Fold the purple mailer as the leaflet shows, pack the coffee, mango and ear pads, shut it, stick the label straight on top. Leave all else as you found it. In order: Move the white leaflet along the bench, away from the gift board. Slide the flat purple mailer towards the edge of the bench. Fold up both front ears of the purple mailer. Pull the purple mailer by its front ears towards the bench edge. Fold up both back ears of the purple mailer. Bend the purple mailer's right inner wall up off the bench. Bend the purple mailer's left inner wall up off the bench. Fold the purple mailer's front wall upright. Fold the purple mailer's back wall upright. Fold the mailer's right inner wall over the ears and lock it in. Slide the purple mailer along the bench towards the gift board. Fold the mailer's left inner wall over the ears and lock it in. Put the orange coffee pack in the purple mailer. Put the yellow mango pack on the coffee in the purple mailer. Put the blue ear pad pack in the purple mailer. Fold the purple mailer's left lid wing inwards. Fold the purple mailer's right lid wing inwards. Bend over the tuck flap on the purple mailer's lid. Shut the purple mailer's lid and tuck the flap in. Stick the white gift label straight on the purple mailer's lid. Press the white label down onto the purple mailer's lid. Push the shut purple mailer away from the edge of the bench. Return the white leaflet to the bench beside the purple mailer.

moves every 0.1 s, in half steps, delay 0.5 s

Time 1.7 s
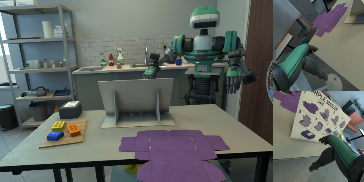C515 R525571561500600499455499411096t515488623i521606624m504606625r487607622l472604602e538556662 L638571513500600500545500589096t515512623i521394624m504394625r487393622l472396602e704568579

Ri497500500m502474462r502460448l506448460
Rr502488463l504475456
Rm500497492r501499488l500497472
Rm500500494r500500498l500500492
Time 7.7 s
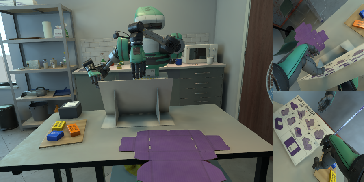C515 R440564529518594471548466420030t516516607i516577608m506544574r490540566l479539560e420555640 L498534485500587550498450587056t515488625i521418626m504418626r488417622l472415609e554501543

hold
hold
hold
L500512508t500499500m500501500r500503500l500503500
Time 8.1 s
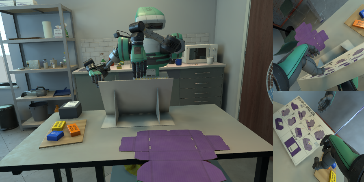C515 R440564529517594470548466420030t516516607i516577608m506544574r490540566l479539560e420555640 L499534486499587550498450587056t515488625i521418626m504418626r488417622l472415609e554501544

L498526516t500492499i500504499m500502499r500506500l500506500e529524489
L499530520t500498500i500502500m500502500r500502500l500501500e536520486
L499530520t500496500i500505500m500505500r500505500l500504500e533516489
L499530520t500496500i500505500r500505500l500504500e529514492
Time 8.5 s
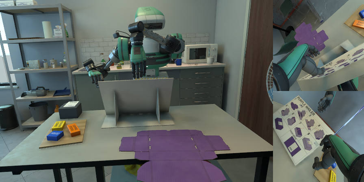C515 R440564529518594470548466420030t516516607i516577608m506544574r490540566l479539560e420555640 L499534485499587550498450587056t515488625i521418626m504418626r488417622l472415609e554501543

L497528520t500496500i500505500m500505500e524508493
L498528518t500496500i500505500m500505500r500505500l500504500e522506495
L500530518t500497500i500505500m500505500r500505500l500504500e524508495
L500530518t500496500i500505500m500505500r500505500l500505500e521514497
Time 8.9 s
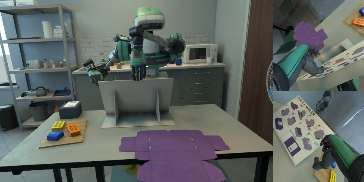C515 R440564529518594470548466420030t516516607i516577608m506544574r490540566l479539560e420555640 L498539489500587550498450587050t515485624i521421625m504420625r488421622l472419609e559504541

L500532518t500496500i500505500m500505500r500505500l500505500e521518499
L500530518t500496500i500505500m500505500r500505500l500505500
L501524515t500496500i500505500m500505500r500505500l500505500
L500514508t500496500i500505500m500505500r500505500l501506500
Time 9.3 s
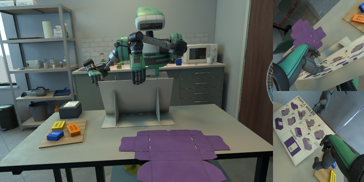C515 R440564529518594470548466420030t516516607i516577608m506544574r490540566l479539560e420555640 L498546493500587550498450587038t515480624i521427625m504426625r488428622l472425609e565507540

Lt500496500i500505500m500505500r500505500l501506500
Lt500495500i500505500m500505500r500505500l500506500
Lt499495500i500505500m500505500r500505500l500506500
Lt499495500i500505500m500505500r500505500l500506500
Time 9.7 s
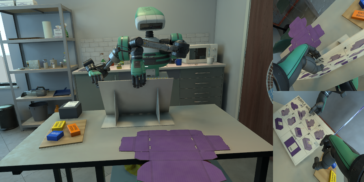C515 R440564529518594470548466420030t516516607i516577608m506544574r490540566l479539560e420555640 L498552497500587550498450587027t515475624i521434625m504433625r488434622l472431609e569510539

Lt500495500i500505500m500505500r500505500l500506500
Lt500495500i500505500m500505500r500505500l500505500
Lt500495500i500506500m500505500r500504500
Lt500497499i500503499m500501499r500504500l500503500
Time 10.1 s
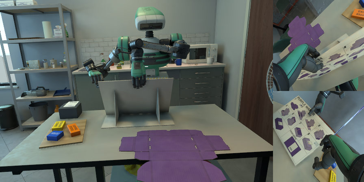C515 R440564529518594470548466420030t516516607i516577608m506544574r490540566l479539560e420555640 L498554497499587550498450587016t516470624i521440625m504439625r488441622l472439609e570511539

Lt501488496i500506497m500502498r500503500l500503500
L500500500t503475489i499511494m500505497r500504498
Lt505465481i499517491m500508496r501506497
Lr501507497l501502499
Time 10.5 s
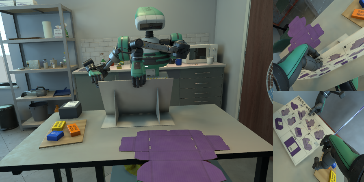C515 R440564529518594470548466420030t516516607i516577608m506544574r490540566l479539560e420555640 L498554497499587550498450587004t515465625i521446626m504445626r488447622l472446610e570511539

Lt505467482i499518491m501508496l502503499
L502496500500498500500t505467483
L502482499500496500500l501503499
L509466496500496502500
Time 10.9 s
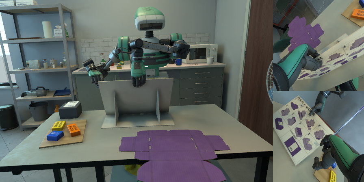C515 R440564529518594470548466420030t516516607i516577608m506544574r490540566l479539560e420555640 L498554498500587550498450587000t515462624i520449625m504448624r487449622l472448610e570511539

L537464490500492500500
L565474485502488500500
L580480482502484500500e568494498
L586486484500480500500e576486500
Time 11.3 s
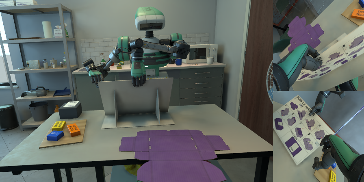C515 R440564529518594470548466420030t516516607i516577608m506544574r490540566l479539560e420555640 L498553498499587550498450587000t516461623i522449625m505449624r487450622l473450609e570511539

L588492486500474500500e574486501
L590496486502468499500e570494507
L592496487502466499500
L592496487502466500500
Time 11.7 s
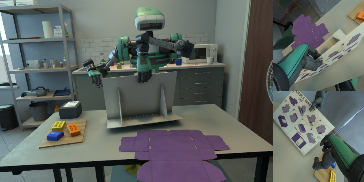C515 R440564529518594470548466420030t516516607i516577608m506544574r490540566l479539560e420555640 L507547495495587550493450586000t516461624i522449625m505449624r487451621l473452609e576510538

L592498487500466500500
L592498487500466500500
L590498486502466500500
L589496488502466500500t502467482r501505498l500499500
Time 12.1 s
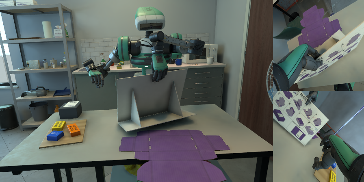C515 R440564529518594470548466420030t516516607i516577608m506544574r490540566l479539560e420555640 L526546492485587548474450583000t517461624i522449625m505449624r487451621l473452609e593508539

L591496489500466498500e552496525
L591496489500468498500e547494526
L589498488502468500500e541498524
L589498488502466500500e543498529
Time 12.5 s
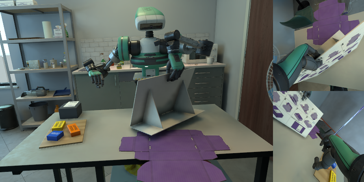C515 R440564529518594470548466420030t516516607i516577608m506544574r490540566l479539560e420555640 L545546489473587542454450574000t517461624i522449625m505449624r487452621l473452609e607510543

L589502490500466500500
L586500492500466500500
L586500494500466500500
L586500494500466500500
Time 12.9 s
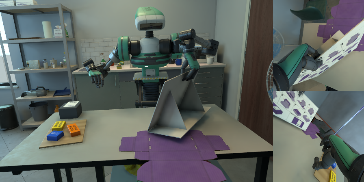C515 R440564529518594470548466420030t516516607i516577608m506544574r490540566l479539560e420555640 L565545486463587534437450560000t516461624i522449625m505450624r488452621l473451609e618510548

L588502494500466500500r501506497
L586502494500466500500
L586500494502466499500
L586500494502466499500e515494516
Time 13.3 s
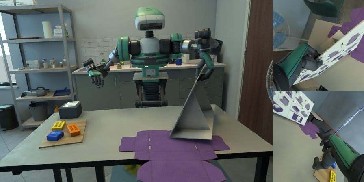C515 R440564529518594470548466420030t516516607i516577608m506544574r490540566l479539560e420555640 L583546483455586524424449541000t516461624i522449625m505450624r488452621l473451609e627510554

L586500494500466500500t501467482e515488514
L586502494500466500500
L582504493500470500500
L578508492500474500500
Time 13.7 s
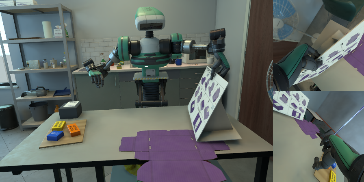C515 R440564529518594470548466420030t516516607i516577608m506544574r490540566l479539560e420555640 L602547482451586511416450521000t516461624i522449625m505450623r487452621l473451609e633510559

L570514490500480500500
L558518491500486498500
L534512494
Lt501467483r502508496
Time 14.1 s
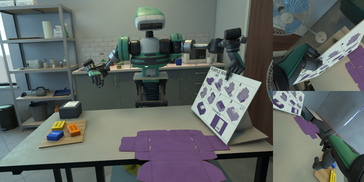C515 R440564529518594470548466420030t516516607i516577608m506544574r490540566l479539560e420555640 L621547480449586500414449498000t516461624i522449625m505450623r487452621l473451609e636509562

hold
hold
hold
L492504500500506500500
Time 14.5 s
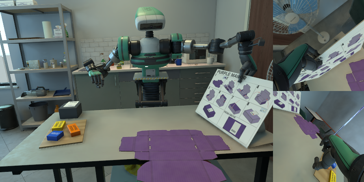C515 R440564529518594470548466420030t516516607i516577608m506544574r490540566l479539560e420555640 L635551478450586493415450487000t516461624i522449625m505449624r487451622l473451609e636509562

L484508498500514500500
L486512499500512502500
L494516501t500475489i497515493m500506497r502506497
L500512502500502500500t500491497i499505498m500502499r501502499
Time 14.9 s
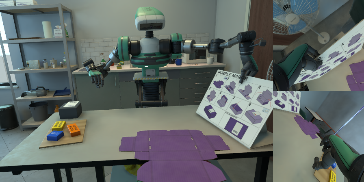C515 R440564529518594470548466420030t516516607i516577608m506544574r490540566l479539560e420555640 L635551477451587493414450487000t516461624i522449625m505449624r487452622l473451609e635509562

L500506502t500501500i500499500m500499500r500499500
Li500498500m500498500r499498500l500498500
L498506500t499501499i500498500m500497500r499497500l500497500
Lt499501499i500497500m500497500r500497500l500497500
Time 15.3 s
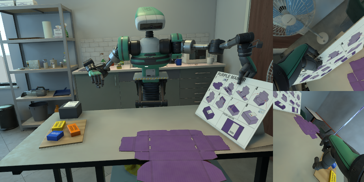C515 R440564529518594470548466420030t516516607i516577608m506544574r490540566l479539560e420555640 L633553477450586496414450493000t516461624i522449625m505449624r487452622l473451609e635510562

Lt500504499i500493500m500494500r500493500l500494500
Lt499509500i499489500m500489501r500488500l499486500
Lm499490502r501490500
Lt499503501r500491500l500491501
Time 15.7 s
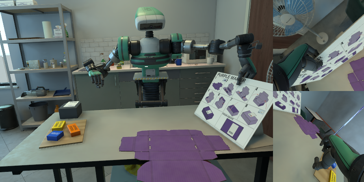C515 R440564529518594470548466420030t516516607i516577608m506544574r490540566l479539560e420555640 L633554477450586496414450494001t516464624i523447625m505448624r487451621l473450609e636511563

Lt500500501r500495500l500496501
Li499499501m500499500
Lm500499500l500499500
hold
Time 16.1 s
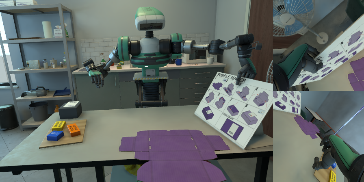C515 R440564529518594470548466420030t516516607i516577608m506544574r490540566l479539560e420555640 L633555477450586496414450494017t515470623i522438625m505439624r487441621l472439609e636511563

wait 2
L521460497t500505500i500495500m500495500r500495500l500495500
L541420493t500502500i500498500m500498500r500498500l500498500
L550404496500502500500t500506500i500494500m500493500r500493500l500493500
L543414500500504498500t500501500i500499500m500499500r500499500l500498500
L503446495494510492500t500506500i500494500m500494500r500494500l500494500
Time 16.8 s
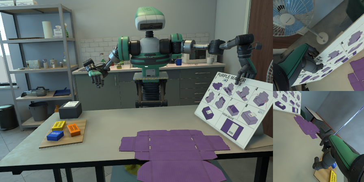C515 R440564529518594470548466420030t516516607i516577608m506544574r490540566l479539560e420555640 L633555477450586496414450494022t515472625i521435626m504435625r487434621l472432610e636511563

L456478485484520488500t500507500i500493500m500493500r500493500l500493500e517496516
L432496482481526485500t500507500
R503500497 L426500482479526485500
R514506483496502499500 L426500482479526485500
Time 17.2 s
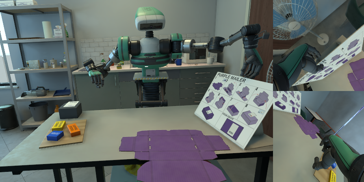C515 R440564529518594470548466420030t516516607i516577608m506544574r490540566l479539560e420555640 L640541476450586497414449494030t515475625i521431626m504431625r487430621l472428610e633505560

R525516465494506499500 L428502481481526485500
R531520456493508496500 L427502480481528485500
R533520456493506496500 L427502480481528485500
R533520456492506498500 L428500483479526487500
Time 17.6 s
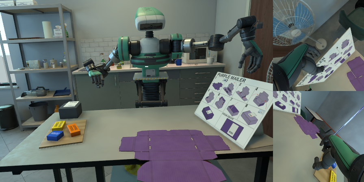C515 R440564529518594470548466420030t516516607i516577608m506544574r490540566l479539560e420555640 L634534474456590495410457510045t515483625i521423626m504423625r487422622l472420610e635503561

R533518456492508498500 L428500483479526487500
R533518456491508496500 L432508482481526485500e495502495
R533520456491506496500 L437518481481528485500
R533520456492506498500 L443534480479528485500
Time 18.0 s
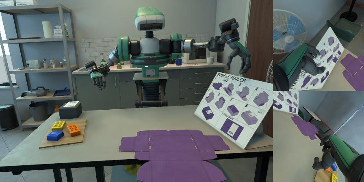C515 R445567523518593467545462419030t516516607i516577608m506544574r490540566l479539560e420556636 L619534469466593489410471534047t515484625i521422626m504422625r487422622l472419610e636505563

R533518456492508498500 L449546480479526485500
R533518456491508496500 L453552481480526487500
R533518456492506498500 L453552481480528487500
R533518456492506498500e542526469 L452552478479528485500
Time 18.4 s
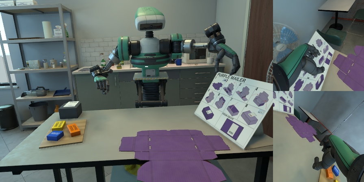C515 R452571513518590461541457419030t516516607i516577608m506544574r490540566l479539560e422560630 L604535465473594481417488554047t515484625i521422626m504422625r487422622l472419610e635507561

R533518456492506498500 L452554478479526485500
R533520456493506496500 L454554479479526487500
R533522458491508496500 L456554479479526487500
R533520458490508498500 L456552479479526485500
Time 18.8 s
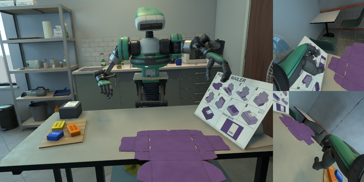C515 R459575503518587455535451420030t516516607i516577608m506544574r490540566l479539560e427565623 L593544460480594472429506571047t515484625i521422626m504422625r487422622l472419610e634511561

R533518456492506498500 L454552479479526485500
R533518456492506498500 L454554479479526485500
R533520456493506496500 L454554479479528485500e476528488
R533520456493508496500 L456552479479528485500e472528487
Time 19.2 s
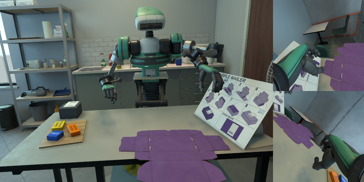C515 R467579493518585450531447421030t516516607i516577608m506544574r490540566l479539560e436570616 L582556455483591461447525581047t515484625i521422626m504422625r487422621l472419610e632516560

R533518456492508498500 L456552479479526487500e468534488
R533518458492506498500 L456554479480526487500
R533520458492506498500e526500467 L454552479479526485500
R531520456493508496500e517496465 L454550477479526485500
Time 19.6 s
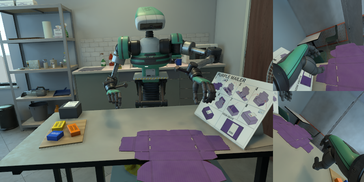C515 R474583483517581444526441423030t516516607i516577608m506544574r490540566l479539560e445574610 L572567450485586451468543585047t515484625i521422626m504422625r487422621l472419610e628523557

R531520456493508496500e525496465 L456552477479526487500
R531518458492506498500e539496466 L458550478479524487500
R530516462492506498500 L461548481480522487500e438540493
R521510474494504499500 L474532488488516491500
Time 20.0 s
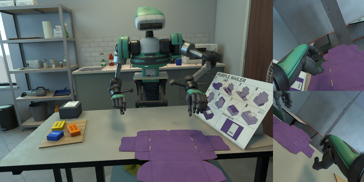C515 R482588474516578439521437425030t516516607i516577608m506544574r490540566l479539560e455576603 L562579445483580442491557582047t515484625i521422626m504422625r487422621l472419610e621530555

hold
hold
hold
hold
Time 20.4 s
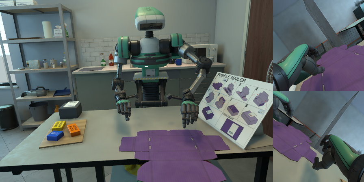C515 R489592464515574434516433428030t516516607i516577608m506544574r490540566l479539560e461575596 L552590439480572434513569571047t515484625i521422626m504422625r487422621l472419610e609541553

hold
Li500499500
Lt500505501i499493501m500509496r500504499l500501500
Lt500514501i497484501m501525482r501518491l502512498
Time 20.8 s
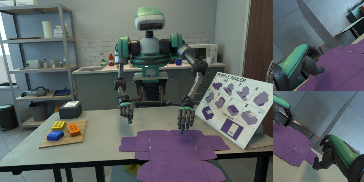C515 R491593460514572432515431429030t516516607i516577608m506544574r490540566l479539560e465574593 L549594438478570432521572567047t515484625i521422626m504422625r487422621l472419610e604543552

Lt500522499i495477498m501529467r502536469l505530487
Lt500522498i495481497m501522457r503532453l506538467
Li497489497m501510473r502517461l503526456
Lm501503488r501502478l502510469
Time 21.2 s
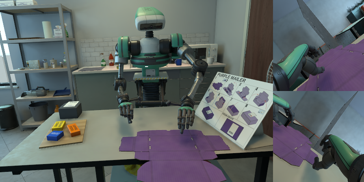C515 R491593461514572432515431429030t516516607i516577608m506544574r490540566l479539560e465574593 L549594438478570432521572566047t515484625i521422626m504422625r487422622l472419610e604543552

Lm501500494l500501485
Lr500499496l501499494
Ll501500498
Ll500500499
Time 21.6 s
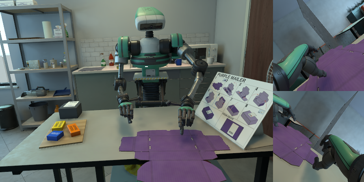C515 R491593461514572432515431429030t516516607i516577608m506544574r490540566l479539560e465575593 L549594438478570432521572566064t515505624i516399625m505454590r489458589l477452594e604543552

Ll500500499 B500494507
B500483522
B501469539
B501458553
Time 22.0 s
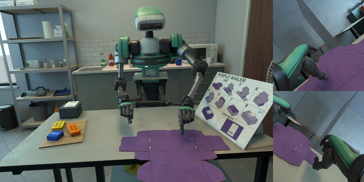C515 R491593461514572432515431429030t516516607i516577608m506544574r490540566l479539560e465575593 L549594438478570432521572566072t515512623i515395624m506456575r490460567l478462561e604543552

B502451562
B503449565
B503452563
B502458555
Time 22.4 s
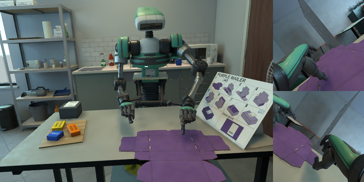C515 R494593460515572433517431430030t516516607i516577608m506544574r490540566l479539560e462575591 L552594438480570431519572567072t515512623i515395624m507456574r490460566l479461560e603543555

B501468542
B500481525
hold
hold
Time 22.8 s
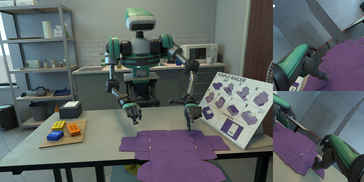C515 R502593457527572436529431434030t516516607i516577608m506544574r490540566l479539560e449574580 L563594446492570429507572569072t515512623i515395624m507456574r490460566l479461560e594543569

hold
hold
hold
hold
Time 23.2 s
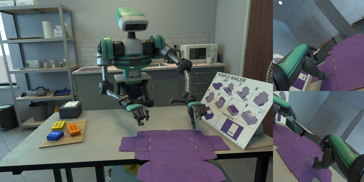C515 R509593454536572441537431438030t516516607i516577608m506544574r490540566l479539560e441574571 L571594452502570428498572570072t515512623i515395624m507456574r490460566l479461560e586543578

hold
hold
hold
hold
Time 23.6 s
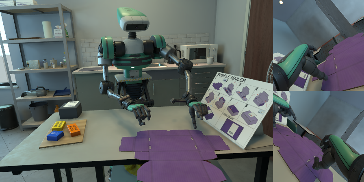C515 R510593455535572440537431438030t516516607i516577608m506544574r490540566l479539560e441575571 L573594452501570428498572570072t515512623i515395624m507456574r490460566l479461560e586543579

hold
hold
hold
hold
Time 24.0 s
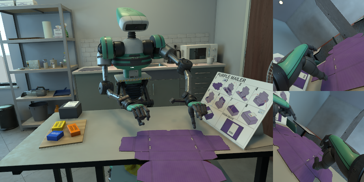C515 R510593455535572440537431438030t516516607i516577608m506544574r490540566l479539560e441575571 L572594452502570428498572570072t515512623i515395624m507456574r490460566l479461560e586543578

hold
hold
hold
hold
hold
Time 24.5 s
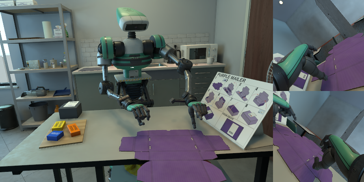C515 R510593455535572440537431438030t516516607i516577608m506544574r490540566l479539560e441575571 L572594452502570428498572570072t515512623i515395624m507456574r490460566l479461560e586543578

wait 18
R500504502 L500502500t500496501i500503501
R500508502 L500506502t500494502i500506502
R500510502 L500508502
R499508504502500500500 L502508500t500495501i500506501
R501510504 L502508500t500495501i500505501
R501510502 L501508502t500487502i500513502m500500498r500500497l500499498
R500510502 L501506502t500498499i500502499m500501500r499500500l500499500
R499508504 L501506502t500500499i500500499r500500501l500500501
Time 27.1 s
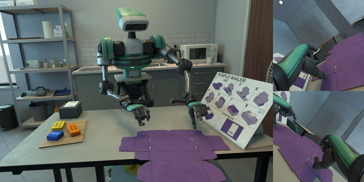C515 R510594455535572440537431438030t516516607i516577608m506544574r490540566l479539560e441575571 L572595452502570428498572570067t515509624i515398625m507456574r490460566l479461560e586543578

R499510504501500502500 L502508500t500503499i500498499
R501510504 L502508500t500498499i500503498
R500510502 L500508502t500497500
R500510502 L500508502t500496499i500505494
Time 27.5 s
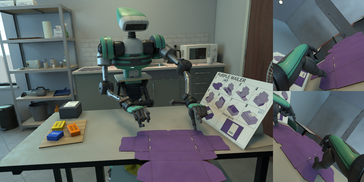C515 R510596456535573441537431437030t516516607i516577608m506544574r490540566l479539560e441575571 L572597452502570428498572570055t515501626i515407627m507456573r490460565l479461559e585544578

R500508502502502500500 L500508502t500495495i500505492
R501508504 L502508500t500494492i500504492
R501508504 L502508500i500504492
R500510502 L501508502t500496492i500504493
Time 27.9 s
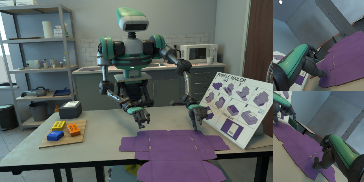C515 R510598456534573441538432437030t516516607i516577608m506544574r490540566l479539560e441575572 L573598453502570428498572570052t515500625i515409625m507457574r490460566l478461560e584545578

R498512501 L501508502t500495491i500504493
R498512501 L502510500t500495492
R500516502 L500516500t500498499i500501500
R500518500 L498518500t500495501i501505499m500500498r500500498l501500498
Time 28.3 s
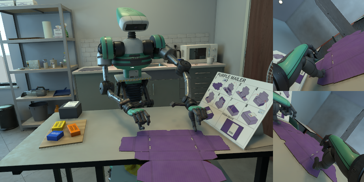C515 R510601457534574442537433436030t516516607i516577608m506544574r490540566l479539560e442575573 L573600453502570428498572570041t515492620i515416617m507457574r490460566l478461560e583545578

R500518500502500500500 L500512500t500498499i500502499m500499500r500500499l501500500
Rt501499500 Lt501495497i501504498m500500499r500500498l500500499
Lt501501497i500497500m500500501r500500501l500500501
Lt501503498
